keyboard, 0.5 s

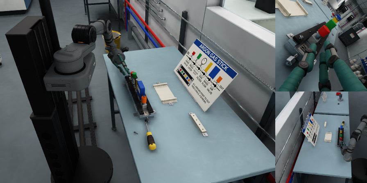R -74 774 1275, 41 17 -90, 8 -99 -15, 22. Base. Camera 846, 0 59 81, 100 0 0

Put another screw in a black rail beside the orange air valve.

> d38 r88 s26 i16 e5 l12 x1
